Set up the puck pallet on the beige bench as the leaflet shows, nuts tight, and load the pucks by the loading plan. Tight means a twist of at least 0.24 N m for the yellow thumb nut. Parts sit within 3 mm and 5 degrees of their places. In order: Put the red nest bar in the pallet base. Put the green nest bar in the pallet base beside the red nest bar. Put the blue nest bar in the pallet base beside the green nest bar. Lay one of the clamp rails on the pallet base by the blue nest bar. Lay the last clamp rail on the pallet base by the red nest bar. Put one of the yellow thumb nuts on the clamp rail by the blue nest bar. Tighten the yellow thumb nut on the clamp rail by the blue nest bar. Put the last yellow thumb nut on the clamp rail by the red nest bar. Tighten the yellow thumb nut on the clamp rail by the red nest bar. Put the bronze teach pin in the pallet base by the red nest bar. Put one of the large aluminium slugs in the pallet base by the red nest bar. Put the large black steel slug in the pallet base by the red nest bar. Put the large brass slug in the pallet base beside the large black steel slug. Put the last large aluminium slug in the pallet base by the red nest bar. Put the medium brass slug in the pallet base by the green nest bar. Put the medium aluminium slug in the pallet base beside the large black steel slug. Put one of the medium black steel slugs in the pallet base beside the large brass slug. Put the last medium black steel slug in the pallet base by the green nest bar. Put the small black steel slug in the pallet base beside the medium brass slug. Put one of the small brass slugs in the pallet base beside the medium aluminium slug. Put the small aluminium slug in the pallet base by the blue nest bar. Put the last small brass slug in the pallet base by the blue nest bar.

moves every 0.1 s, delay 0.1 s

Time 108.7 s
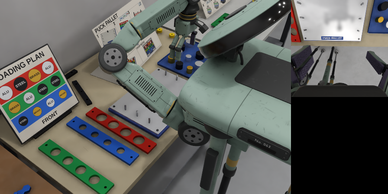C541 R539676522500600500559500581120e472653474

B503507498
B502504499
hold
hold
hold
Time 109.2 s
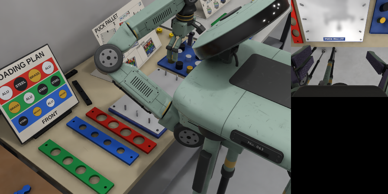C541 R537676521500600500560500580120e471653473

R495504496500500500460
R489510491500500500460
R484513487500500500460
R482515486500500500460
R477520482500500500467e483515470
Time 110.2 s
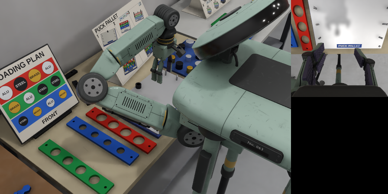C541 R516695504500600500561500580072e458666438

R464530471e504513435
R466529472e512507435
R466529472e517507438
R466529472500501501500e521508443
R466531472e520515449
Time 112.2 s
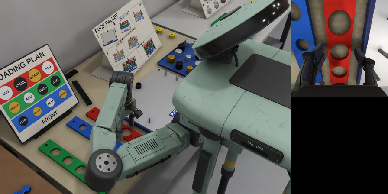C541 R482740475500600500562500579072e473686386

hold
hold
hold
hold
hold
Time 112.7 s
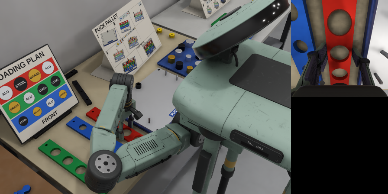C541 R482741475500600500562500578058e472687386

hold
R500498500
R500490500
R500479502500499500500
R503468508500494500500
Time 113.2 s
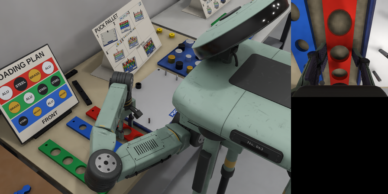C541 R482736476501600500562500579058e472684386

R506463516500488500500
R510468524500484501500
R512479529500481501500e492465530
R513487531501479500500
R513491532501478500500e489481534
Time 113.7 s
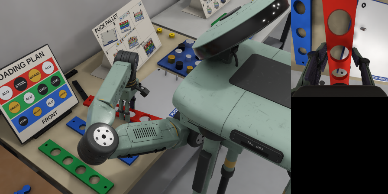C541 R487723488500600499534501594058e468667401

R513494531501479500500e486493536
R512496531501480500500e485499537
R512498530501480500500e487500538
R513498531501479501500e487503540
R513499530500479501500e490502539
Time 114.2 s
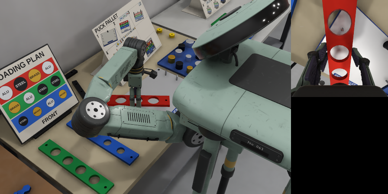C541 R494721505500600499494501600058e461666422

R513499531500479500500e492503540
R513499531501479500500e494503538
R513499530501479501500e498498536
R512499531500479501500e498501538
R512499531500479500500e500501537
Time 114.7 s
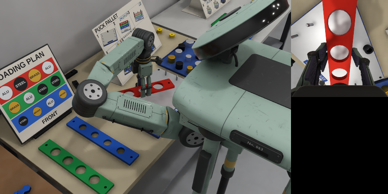C541 R501721524500600499451501587058e458666443

R513499531501479500500e502500535
R513498530501479501500e502505536
R512499528500481501500e504504534
R511501526500483500500e507497528
R508503519501488500500
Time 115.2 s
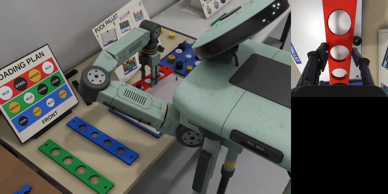C541 R508722539500600499423501564058e460667461

R505505511501492500500
R502504505
hold
hold
hold
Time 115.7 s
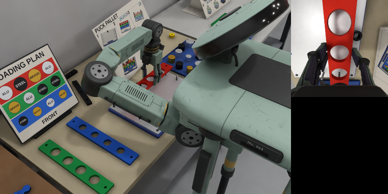C541 R508724541501600500420500560058e461667464

R500504499
R500510499
R500513499499500501500
R500512499
R501511500
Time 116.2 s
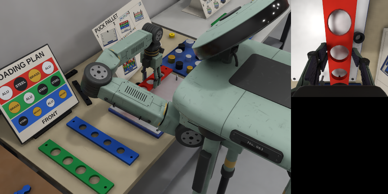C541 R508729541500600499420500560058e460668465

R500512500500500500500
R500512499
R500511499
R500506500
hold
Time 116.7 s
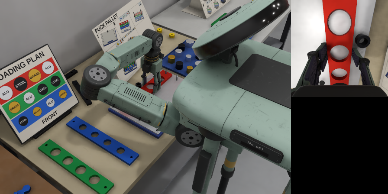C541 R509735541500600500420500560058e459671465

hold
R500502500500500500511
hold
R500501500
hold
hold
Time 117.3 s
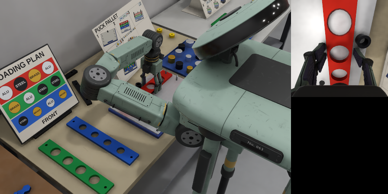C541 R509735541500600500420500560069e459671465

hold
R500494500
R500485500
R497477496500498500460
R493473487500495500460
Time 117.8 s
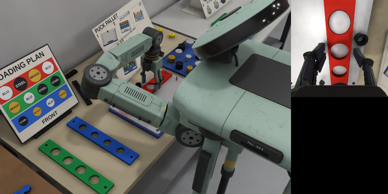C541 R508730540500600500419500559069e460669464

R486477475500490500460
R480489465500485500460e494497458
R476498458499482500466e489514453
R475501456499482500500e491517450
R474501456499482500500e497510445
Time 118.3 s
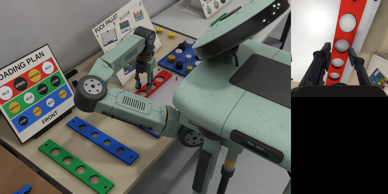C541 R498724522500600500406500535033e457670441

R474500456499482500500
R475500456499481500500
R475500456499481500500
R475500456499482500500e518499444
R474500455499482500500e523498444
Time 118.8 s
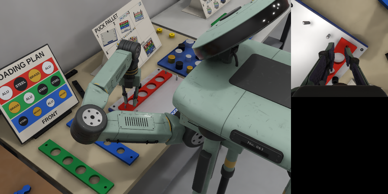C541 R483723495500600500400500498025e462672410

R475500456499482500500e525500449
R475500456499481500500e526505451
R475500456500481500500
R475500457500482500500
R475500456499482500500
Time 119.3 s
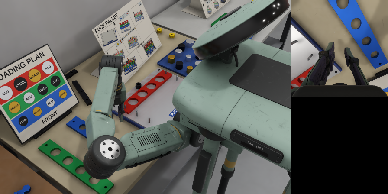C541 R470723473500600501406501467025e478675384

R475500457499482500500
R475500457499482501500
R474500456499482501500
R475501456499482500500
R474502456499481500500
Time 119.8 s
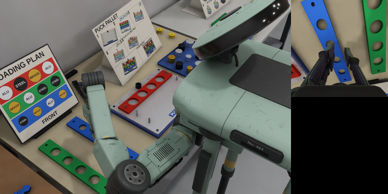C541 R457724449500600500422500437025e494679368

R476506460499483500500e524497486
R479514464499485501500e521500488
R485518473500489501500e515505491
R492519486500494500500e507509494
R497515495
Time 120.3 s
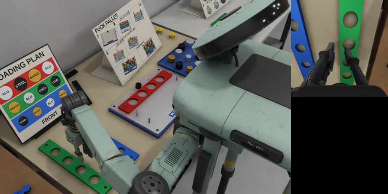C541 R447731433501600500440501420025e503681363

R499507500
R500502500499500501500
hold
hold
R501509500
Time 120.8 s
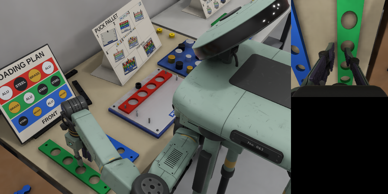C541 R447733433500600499440500420025e503682363

R501517500
R501519500
R500515500
R500508500
hold
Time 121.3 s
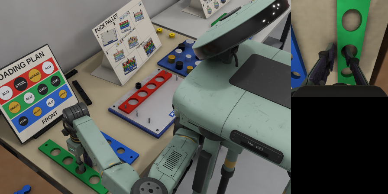C541 R447741432500600499440500420025e503685362

hold
R500499500500500500475
hold
R500500500
hold
hold
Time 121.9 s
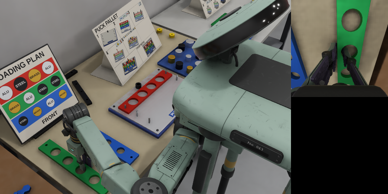C541 R448740433500600499440500420010e503685362

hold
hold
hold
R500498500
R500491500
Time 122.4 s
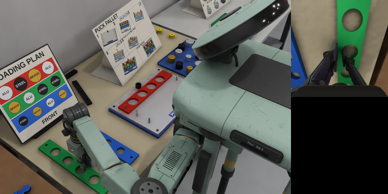C541 R448740433500600500440500420010e503685362

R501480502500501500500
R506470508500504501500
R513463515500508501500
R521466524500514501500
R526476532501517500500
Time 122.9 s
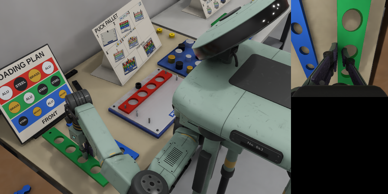C541 R454725441500600499428500431010e502678364

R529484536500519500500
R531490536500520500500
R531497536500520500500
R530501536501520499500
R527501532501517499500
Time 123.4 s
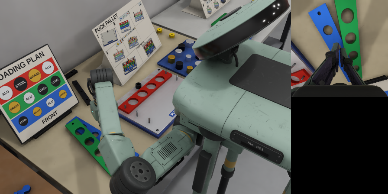C541 R470721460499600500408499461000e491674372

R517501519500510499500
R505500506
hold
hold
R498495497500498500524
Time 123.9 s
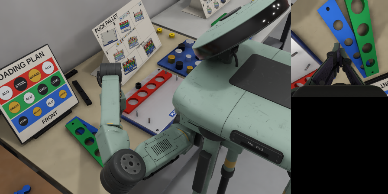C541 R473721463500600499406500466000e487673375

R496491494501495500500
R492492489501491500500
R488496484500488500500
R485499481500485500500
R484502480500484500500
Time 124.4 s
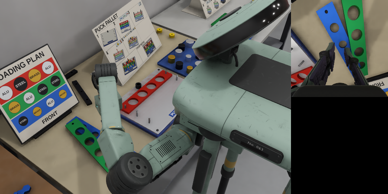C541 R468718457500600500414500450024e493672371

R485509481500485500500
R488515485499488500500
R493517491499492500500
R497515497
R500509500
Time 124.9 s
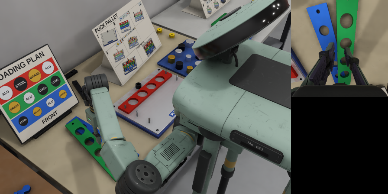C541 R463725450500600500425500434024e497675367

R501503500
hold
R500500500
R500501500501500500500
R500507500503500498500
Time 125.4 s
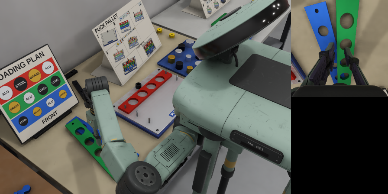C541 R463726450500600500424500434024e498676367

R499513499505500496500
R499515499505499495500
R500516499505499495500
R500515500
R500513501501500499500
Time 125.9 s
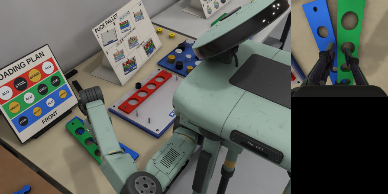C541 R463734450508599508426511434024e499684364

R501511501
R501509501
R501506500
R501504500
hold
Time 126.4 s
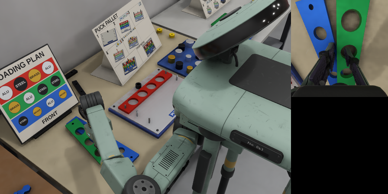C541 R463738450508599508425511434024e498686364

hold
R500500500500500500476
hold
hold
hold
hold
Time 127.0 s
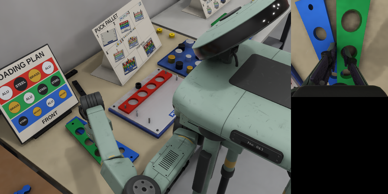C541 R463738450508599508425511434011e498686364

hold
R500500500
hold
R500499500
R500491500
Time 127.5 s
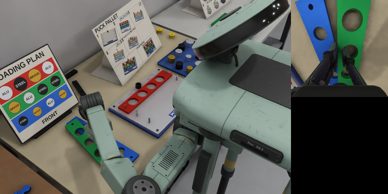C541 R463738450508599508425511434010e498686364

R500480501500501500500
R503469504500507501500
R507462508500514502500
R513464516499517502500
R519472524499517501500
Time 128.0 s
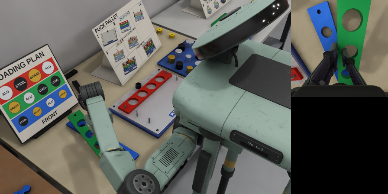C541 R465724453508599507417510445010e495679368

R524480529500517501500
R525486530500517502500
R527491532500517502500
R527494533500517501500
R526496533500517501500
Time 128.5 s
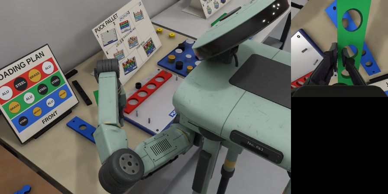C541 R480716471507600502403507478010e482671381

R527498534501518502500
R527499533501517502500
R528499533501517501500
R527499533501517501500
R527498534501518502500e475498548
